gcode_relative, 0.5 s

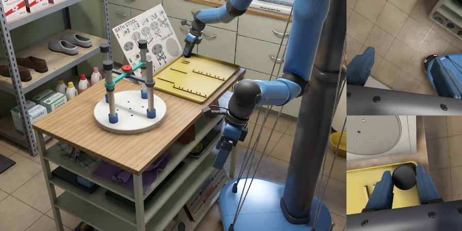R 350 -691 38, 28 -20 -94, -58 -81 0, 39. L 379 450 231, 30 4 -95, -24 -96 -12, 94. Base. Camera 595 1431 1047, -6 -83 -56, -100 8 -1

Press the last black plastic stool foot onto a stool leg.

T1 G91 G1 X22.8 Y61.9 Z59.6 A-0.8 B-0.6 C6.3 S29.1
